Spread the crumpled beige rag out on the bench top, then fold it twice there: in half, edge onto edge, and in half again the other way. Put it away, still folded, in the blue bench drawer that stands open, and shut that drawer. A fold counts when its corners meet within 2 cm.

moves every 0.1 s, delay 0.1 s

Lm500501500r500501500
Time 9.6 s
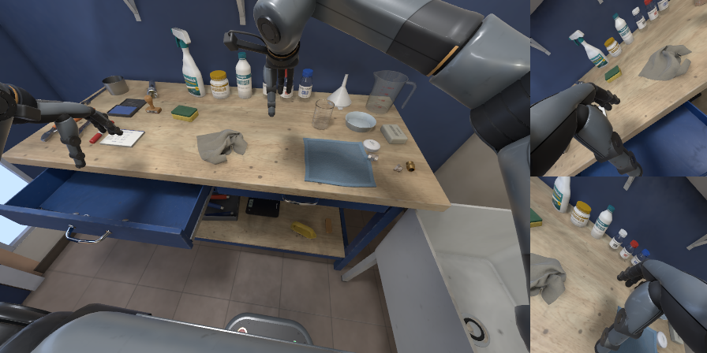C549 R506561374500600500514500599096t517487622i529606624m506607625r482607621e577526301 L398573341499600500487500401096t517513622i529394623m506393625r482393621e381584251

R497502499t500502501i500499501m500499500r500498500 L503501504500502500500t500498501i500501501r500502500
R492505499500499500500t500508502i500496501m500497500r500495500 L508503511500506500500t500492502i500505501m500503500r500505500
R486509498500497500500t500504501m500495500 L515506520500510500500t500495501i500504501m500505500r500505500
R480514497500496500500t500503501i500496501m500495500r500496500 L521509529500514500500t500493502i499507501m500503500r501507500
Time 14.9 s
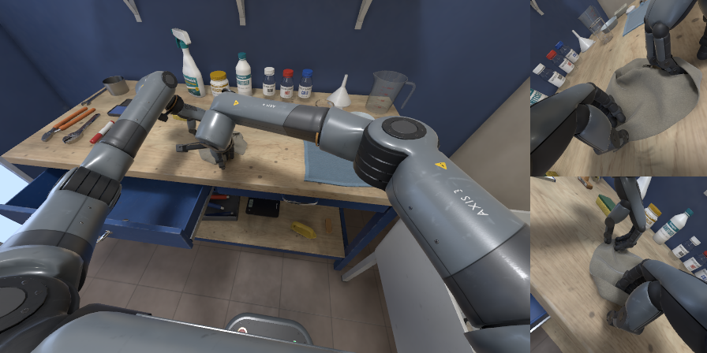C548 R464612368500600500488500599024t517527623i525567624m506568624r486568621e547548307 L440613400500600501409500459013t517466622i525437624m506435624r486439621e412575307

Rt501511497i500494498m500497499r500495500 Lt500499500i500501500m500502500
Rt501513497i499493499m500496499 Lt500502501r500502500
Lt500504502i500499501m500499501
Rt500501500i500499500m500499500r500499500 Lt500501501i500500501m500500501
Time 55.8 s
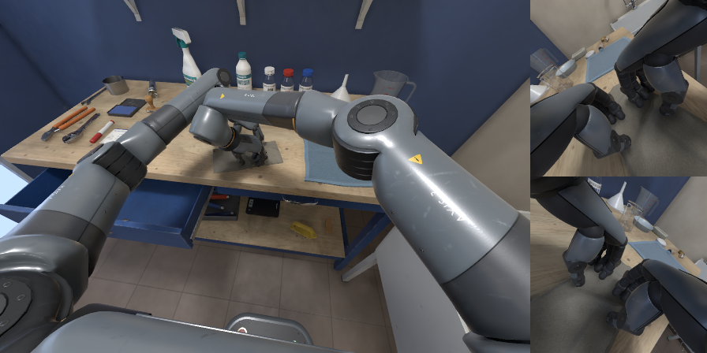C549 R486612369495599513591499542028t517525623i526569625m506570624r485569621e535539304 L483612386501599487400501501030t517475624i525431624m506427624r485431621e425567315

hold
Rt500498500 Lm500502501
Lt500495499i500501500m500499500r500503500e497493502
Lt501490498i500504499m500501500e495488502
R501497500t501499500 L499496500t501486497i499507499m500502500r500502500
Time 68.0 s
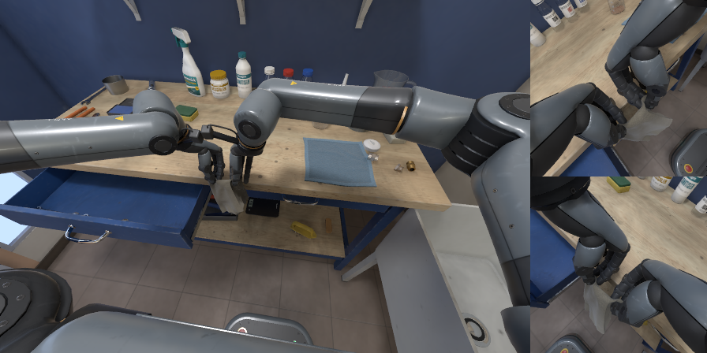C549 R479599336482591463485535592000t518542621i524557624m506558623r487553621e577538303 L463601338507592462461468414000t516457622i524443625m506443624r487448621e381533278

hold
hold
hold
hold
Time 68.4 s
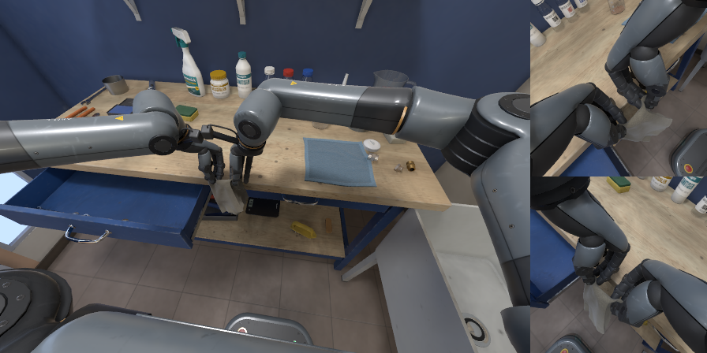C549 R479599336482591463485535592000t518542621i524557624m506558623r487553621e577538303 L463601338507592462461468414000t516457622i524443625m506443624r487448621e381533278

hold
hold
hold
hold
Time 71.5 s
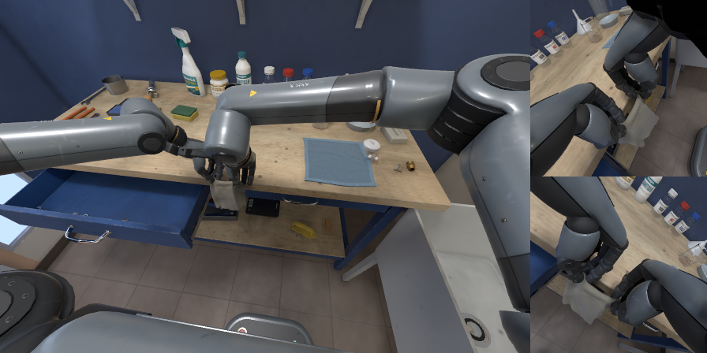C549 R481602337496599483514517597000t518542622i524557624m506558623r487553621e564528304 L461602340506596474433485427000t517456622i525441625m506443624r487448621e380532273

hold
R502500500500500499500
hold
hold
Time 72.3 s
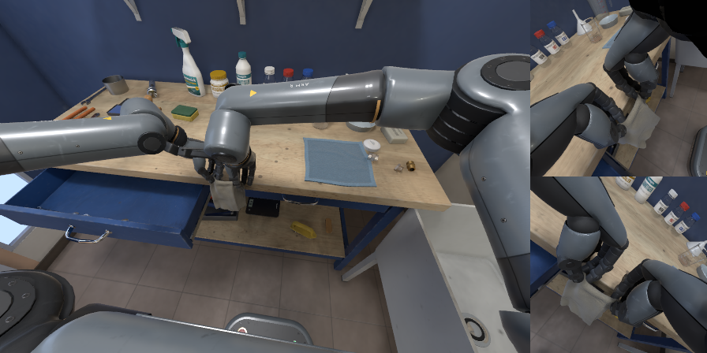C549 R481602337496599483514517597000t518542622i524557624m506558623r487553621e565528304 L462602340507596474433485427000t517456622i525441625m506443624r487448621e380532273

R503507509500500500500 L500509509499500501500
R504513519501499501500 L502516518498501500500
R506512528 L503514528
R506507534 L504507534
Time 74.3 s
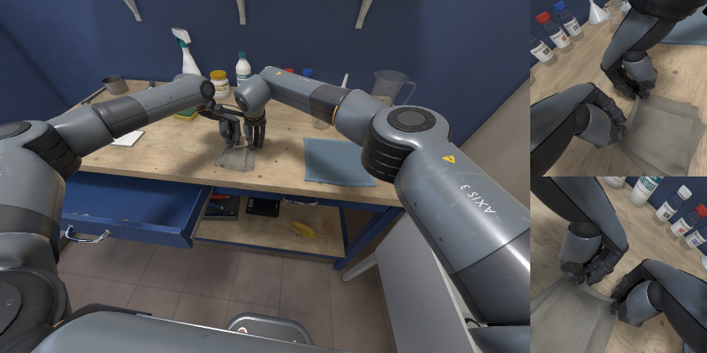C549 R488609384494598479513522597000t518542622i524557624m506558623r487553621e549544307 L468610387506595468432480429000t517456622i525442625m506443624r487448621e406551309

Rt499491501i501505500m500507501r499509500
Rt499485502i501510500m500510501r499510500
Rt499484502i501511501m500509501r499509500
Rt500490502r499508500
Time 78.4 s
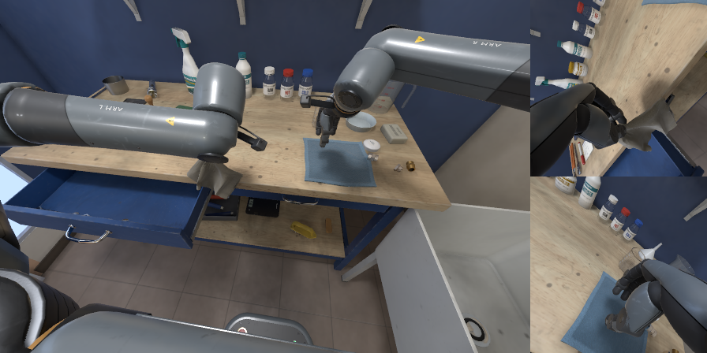C549 R540582362500600500514500599035t517521623i526572625m506572625r485572621e606524282 L467584339452587489486481403000t517457622i524442625m506443624r487448621e397530300

L500524496499500501500
L500512498
L500504499
hold
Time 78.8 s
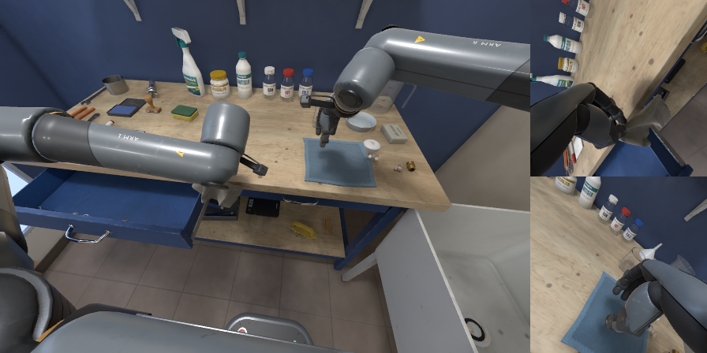C549 R540582362500600500514500599035t517521623i526572625m506572625r485572621e606524281 L466595336451586488487479403000t517457622i524442625m506443624r487448621e398535301

hold
hold
hold
hold
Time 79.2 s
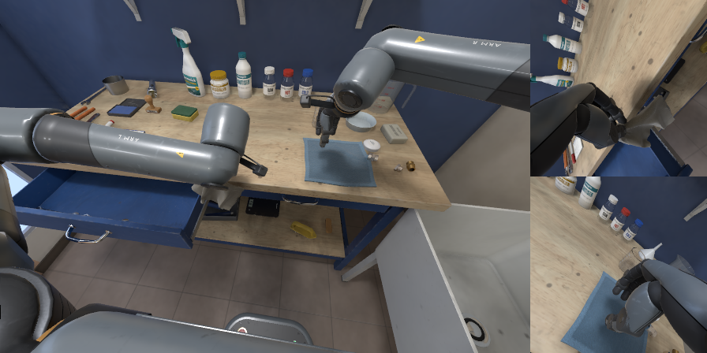C549 R540582362500600500514500599035t517521623i526572625m506572625r485572621e606524281 L466595336451586488487479403000t517457622i524442625m506443624r487448621e398535301

hold
hold
hold
hold
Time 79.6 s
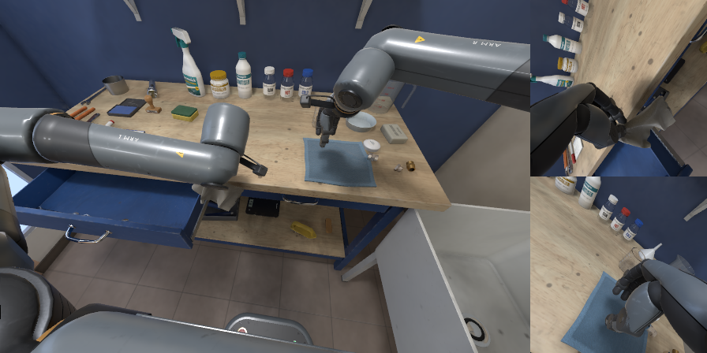C549 R540582362500600500514500599035t517521623i526572625m506572625r485572621e606524281 L466595337451586488487479403000t517457622i524442625m506443624r487448621e397535301

hold
hold
hold
hold
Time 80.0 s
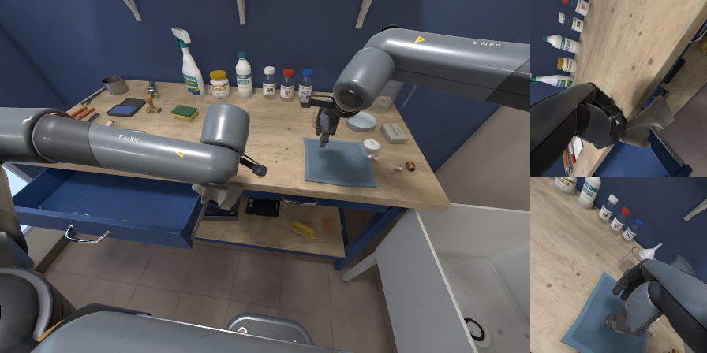C549 R540582362500600500514500599035t517521623i526572625m506572625r485572621e606524281 L466595337451586488487479403000t517457622i524442625m506443624r487448621e397535301

hold
hold
hold
L501511505
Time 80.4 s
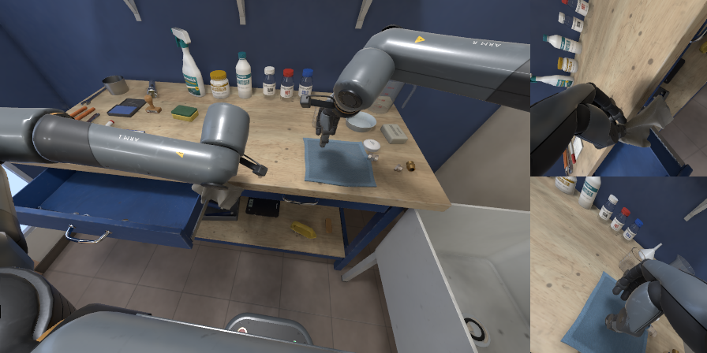C549 R540582362500600500514500599035t517521623i526572625m506572625r485572621e606524281 L466595337451586488487479403000t517457622i524442625m506443624r487448621e397535301

L502522510
L503525518500501499500
L503520525500502498500
L504512529500502498500e507503506
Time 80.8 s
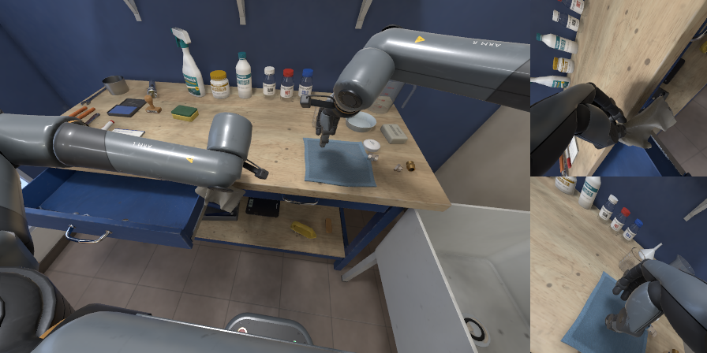C549 R540582362500600500514500599035t517521623i526572625m506572625r485572621e606524281 L467602341451587488486479403000t517457622i524442625m506443624r487448621e399539303

L505505532500503497500
L505502533500503497500
L504503533500503497500
L504503533500505496500
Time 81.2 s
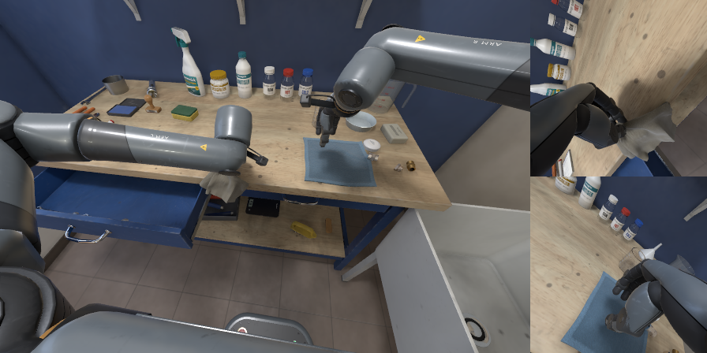C549 R540582362500600500514500599035t517521623i526572625m506572625r485572621e606523281 L469606355454588489482478404000t517457622i524442625m506443624r487448621e402540306

L504503534499507494500
L504502534497509492500
L503501533496511491500e501501501
L503501533495513490500e503499502
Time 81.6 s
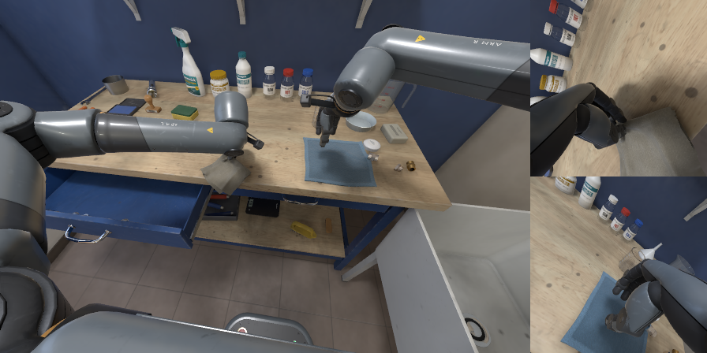C549 R540582362500600500514500599035t517521623i526572625m506572625r485572621e606523281 L471607369461591490471478407000t517457622i524442625m506443624r487448621e404542308

L504502534494513489500
L504502534493513489500
L504501534493513490500
L504501528494511492500
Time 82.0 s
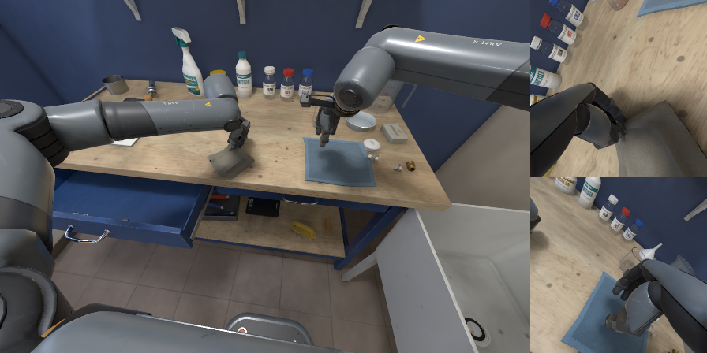C549 R540582362500600500514500599035t517521623i526572625m506572625r485572621e606523281 L473608384473595488450475417000t517457622i524442625m506443624r487448621e407543310

L503501521496508494500
L501500512498505497500
hold
hold
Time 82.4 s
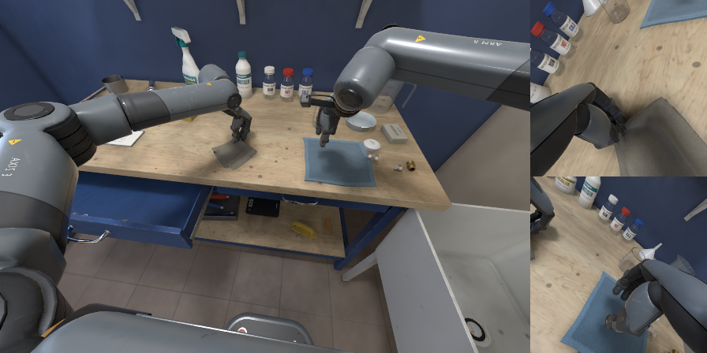C549 R540582362500600500514500599035t517521623i526572625m506572625r485572621e606523281 L474609393480597484438475426000t517457622i524442625m506443624r487448621e414546313

hold
L494501500500493500500
L489501501500487499500
L486501501500484498500
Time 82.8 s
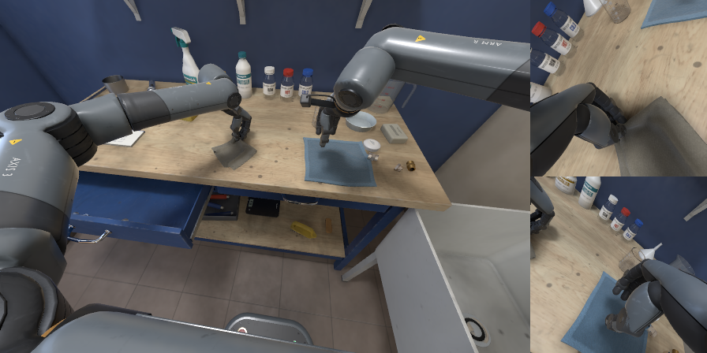C549 R540582362500600500514500599035t517521623i526572625m506572625r485572621e606523281 L473609394481597483441475423000t517457622i524442625m506443624r487448621e413546313

L485501501501484498500
L485501499501484498500e488496493
L485500498501484498500e490495494
L486500498501486497500
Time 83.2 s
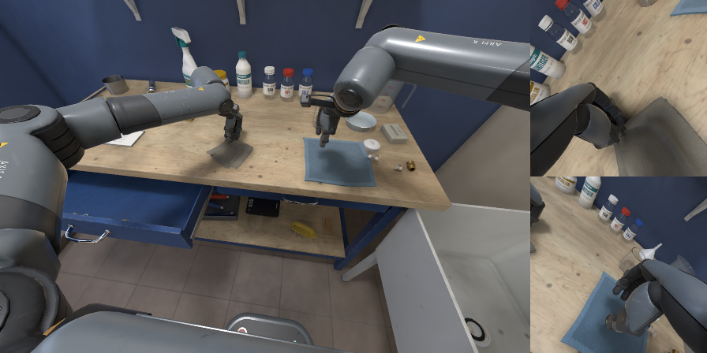C549 R540582362500600500514500599035t517521623i526572625m506572625r485572621e606524281 L467610394488597480460477411000t517457622i524442625m506443624r487448621e409546311

L488501498501488497500
L492501499501493499500t501498499i500504498m500499500r500497500
Lt500508501i500498499m500495500r499491500
L500500500500500500500t500514502i501493500m500492501r499492499
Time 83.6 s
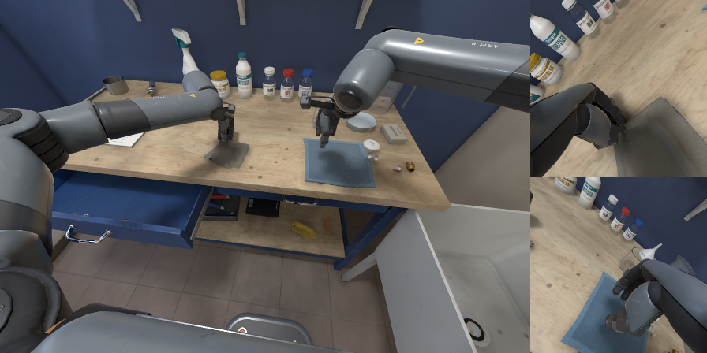C549 R540583362500600500514500599035t517521623i526572625m506572625r485572621e606524282 L463610393494598480475479405000t517457622i524442625m506443624r487447621e405546308

Lt500515502i501492501r499491500
Lt500510501r499493500
Lt500504500i500498500
hold
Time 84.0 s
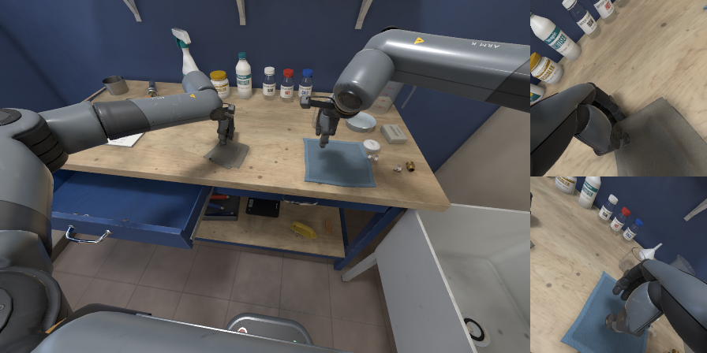C549 R540583362500600500514500599035t517521623i526572625m506572625r485572621e606524281 L463610393494598480475479405019t517471624i525435625m506435625r486437621e405546308

R498500500 L500498500500501500500
R488503501500502500500 L499488501501505500500
R477506502500504500500 L497478502502510499500
R470508502500504500500 L494477501503515499500
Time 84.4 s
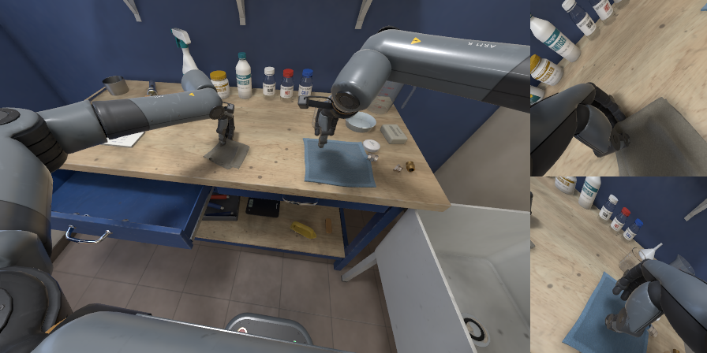C549 R538583363500600500515500599035t517521623i526572625m506572625r485572621e604524283 L462608393494598481472480406020t517472623i525435625m506435625r486434621e404545308

R469508502500504500500t500501500i500499500r500499500 L492483499502517499500m500501500r500502500
R471508503500504500500m500499500 L491490497502518499500m500501500r500501500
R473508503501504500500m500499500 L491496496502518498500
R474509503501504500500t500504500i500497500r500499500 L491498495501518498500t500496499i500502499m500501499
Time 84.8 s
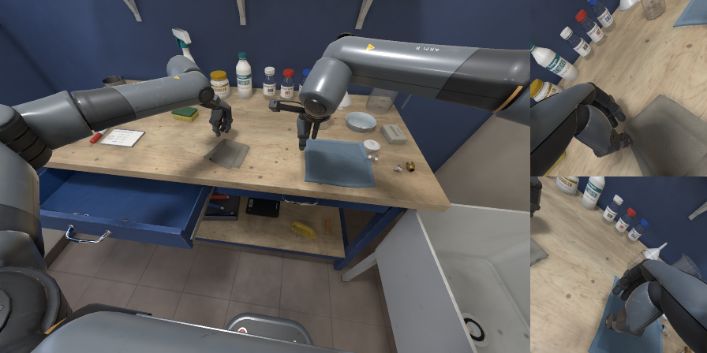C549 R525587364500600499521501598034t517522623i526572625m506572625r485572621e595525291 L459601393491599487450484415020t517472623i525435625m506436625r486435621e401543305

R474508503500503500500t500502500i500499500m500498500r500499500 L490499494501518499500t500499500i500501500m500500499
R475508503500503500500t500503500i500497500m500499500r500499500 L489500494501518499500t500498500i500501500m500501500
R475508502500503500500t500501500i500499500m500498500r500498500 L490499495501518498500t500501501m500500501r500501500e496499496
R475508502500503500500t500500501r500499500 L490499494501518498500t500498500m500501500e497500498
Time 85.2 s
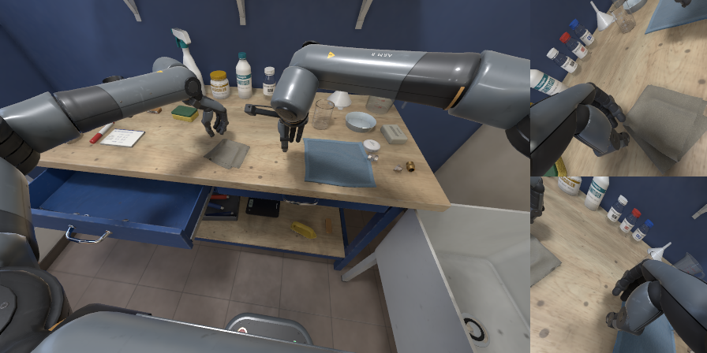C549 R514590365500600500526500597029t517524623i526570625m506571625r485571621e585526298 L455600391491599492428487431017t517470623i525436624m506436624r486435621e398543303

R475508503500503500500t500500501m500498500r500498500 L490499494501518498500t500500501m500500501e497501497
R475508503501503500500t500501500r500499500 L490500494501518498500m500500499
R476508502501503500500 L491501494501518499500t500501500m500499500
R478507502500503500500 L493501495501518499500
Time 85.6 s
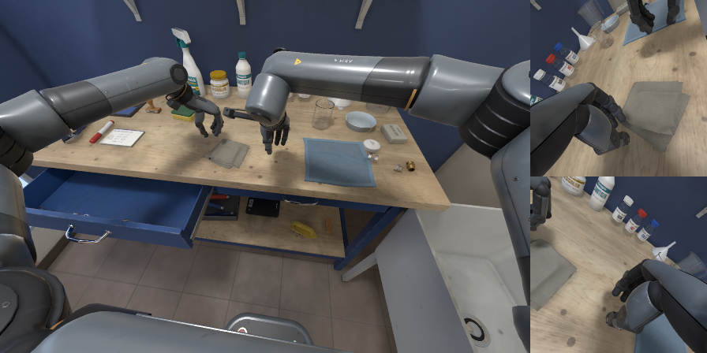C549 R503594366500600500531500595028t517525624i525569625m506569625r485569621e574528303 L451600389492600496412491453017t517470624i525436624m506437625r486436621e397543301

R480507502500503500500 L494501495500518499500i500501500m500500501
R483508502500503500500 L495502494500518499500m500501500
R485508502500503499500 L496502494500518499500m500501500
R486507501501503499500 L497503493499519499500t500499500
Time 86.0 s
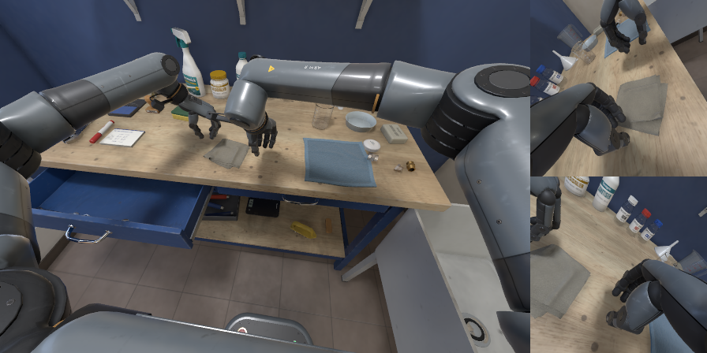C549 R494597367500600500535500594026t517526624i525569625m506569625r485569621e564531305 L448600387493600499403493478017t517470623i525437624m506436625r486436621e398545302

R486506501501503499500 L497503494499518499500
R487507501500503499500 L498503494500518499500
R488507501500503499500 L498503494500518500500
R488507500501503499500 L498503493500518500500e508499507
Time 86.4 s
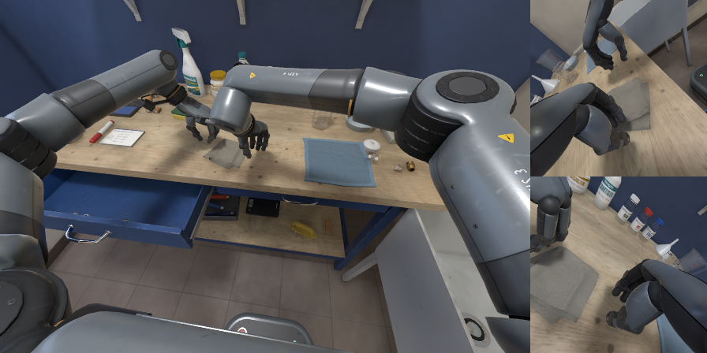C549 R488600368502600500539499592026t517526624i525569625m506569625r485569621e556533306 L447602384495600501400495506016t517469623i525437624m506437625r486436621e401548305

R488506501501503500500 L498503494499518500500
R489505501500503500500 L498502494499517500500
R490505501500502499500 L499502495500515499500
R492505500500501499500 L499502496500511499500
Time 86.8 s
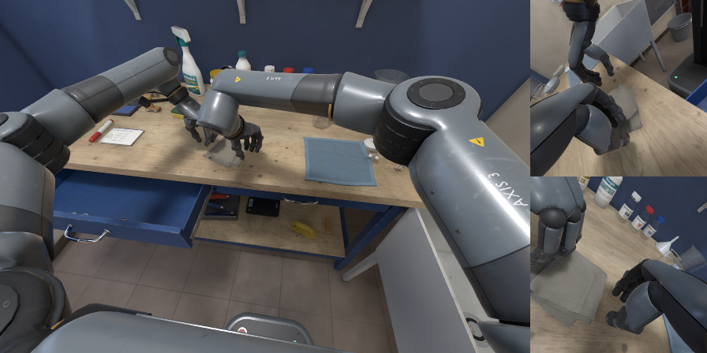C549 R483602368503600500544499590026t517526624i525569625m506569625r485569621e549534306 L446602381496600501405496532016t517469623i525437624m506437625r486436621e404547308

R495503500500501500500 L499501497499507500500
hold
R500500500 L501500500
hold
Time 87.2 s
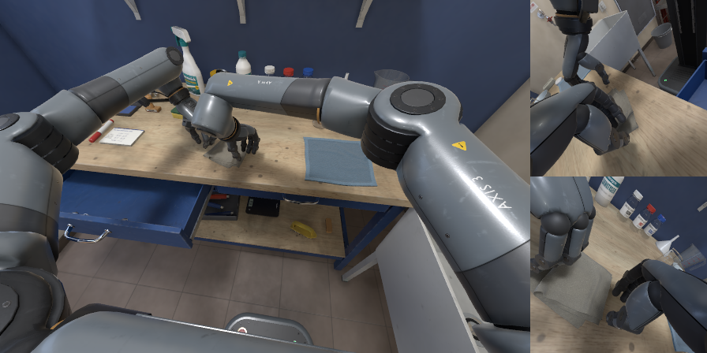C549 R481604369504600500545499589026t517526624i525569625m506569625r485569621e546536306 L446603380497600501410497543016t517469623i525437624m506437625r486436621e406548309

hold
R499500500 L499501500
R498503502500503500500 L499504500
R496506504500506500500 L499507500500501500500
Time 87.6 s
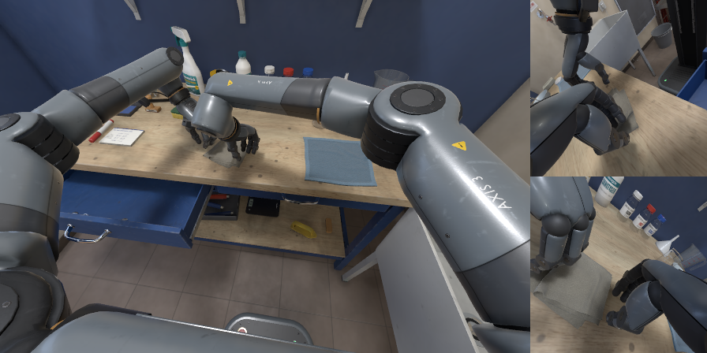C549 R481603369504600500545499589026t517526624i525569625m506569625r485569621e545536306 L445603380497600501410497543016t517469623i525437624m506437625r486436621e406548309

R495508505500507500500 L499508500
R496508505500507500500 L499509500
R498508503 L499509500
R500507500 L500509500
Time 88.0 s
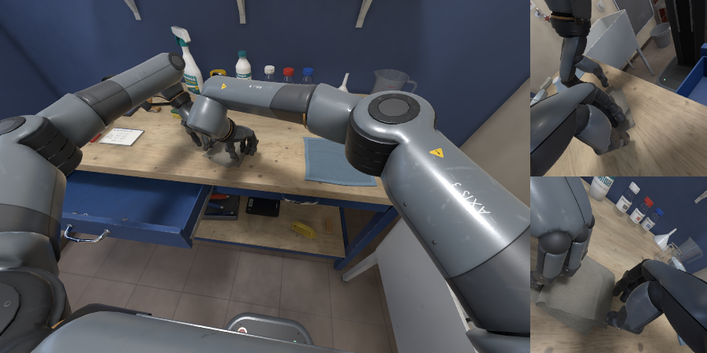C549 R479607371504600499553499585026t517526624i525569625m506569625r485569621e539539305 L445606380497600501410497544016t517469623i525437624m506437625r486436621e407550309

R501507499501500500500 L501508500
R501507500 L500508500
R500506500 L500506500
R500504500 L500505500
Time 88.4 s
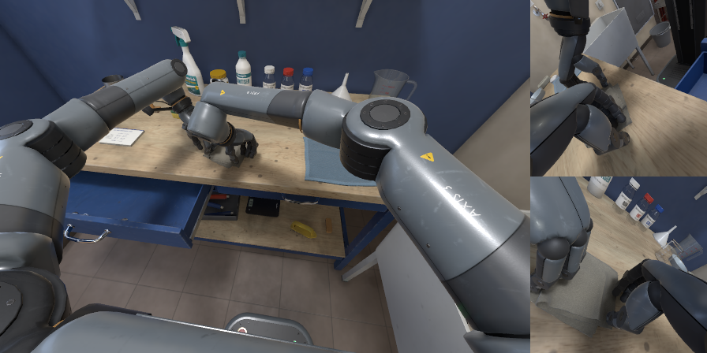C549 R479610371504600500554498584026t517526624i525569625m506569625r485569621e538540305 L445610380497600501410497544016t517469623i525437624m506437625r486436621e407552310

R500503500 L500503500
R500504500t500502500i500497500m500497500r500497500 L500504500
Rt500503500i500498500m500499500r501494500
Rt501508498i500495499m500498499 Li500498501
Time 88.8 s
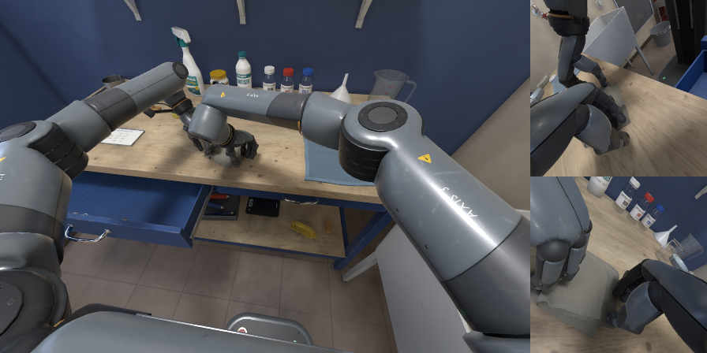C548 R479611371503600500554498584026t517526624i525568625m506568625r486568621e538541305 L445611381497600501410497544015t517469623i525438624m506438624r486436621e407552310

Rt501513497i499493498m500497499r500495500
Rt501513497i499492498 Lm500499500
L499504500i500497501
Rm500498500r500498500
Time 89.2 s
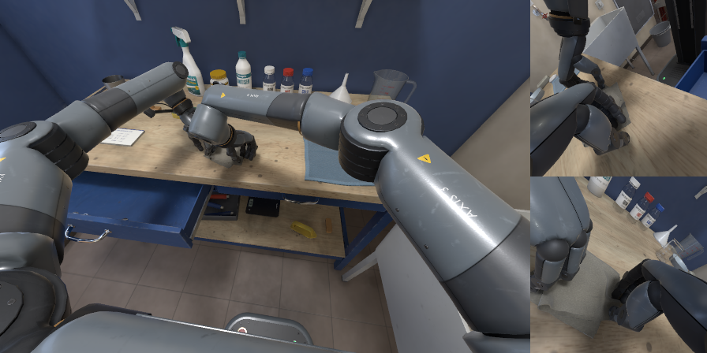C548 R479611371504600500554498584010t518537621i525562623m506565624r486562621e538541305 L445611381497600501410497544015t517469623i525439624m506438624r486436621e407552310

R499503499t500503499i500497500m500497500r500498500 Li500496501
Rr500498500
R499504500i500497500r500498500
Rt500503500m500498500r500498500 Li500496501
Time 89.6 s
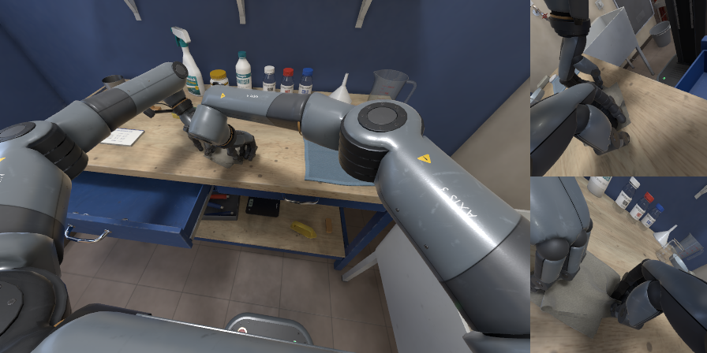C548 R479611371504600501554498584003t517541620i525559623m506562624r486560621e538541305 L445611380497600501410497544015t517469623i525438624m506437624r486436621e407552310

Ri500497500r500498500 Li500495501
R499504499t501504499
Rt501504499i500496500m500498500r500498500
Rt501505499i500496499r500498500 Li500495502
Ri500495499m500498500
R499504499t501506498m500498499r500498500 Li500494502
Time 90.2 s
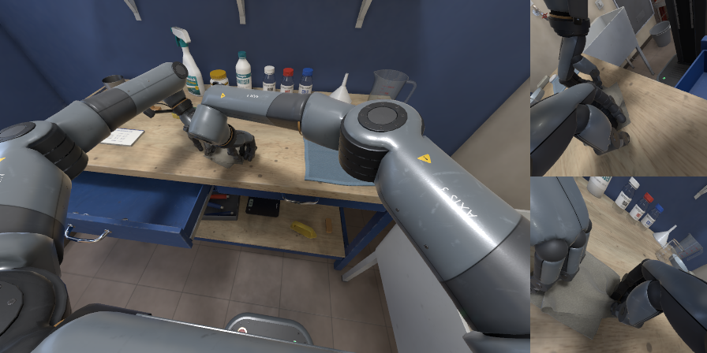C548 R479611372504600501554497584000t517541621i525558624m506559624r487556621e538541305 L445611381497600502410497544015t517469623i525438625m506437624r486436621e407552310

Ri500495498
Ri500494498m500498499r500498500
hold
R499500499m500499500 Li501493501
R498495498
R495493499499501500500
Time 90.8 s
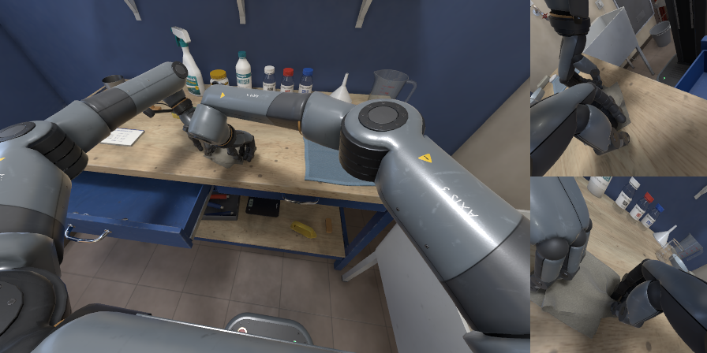C549 R479610371504600500554498584000t517542621i525558624m506557623r487554621e538541305 L445611381497600501410497544016t517469623i525438624m506437624r486436621e407552310

R493493499 L499504500
R491497498500502500500
R490499498500502500500
R489500498500502500500
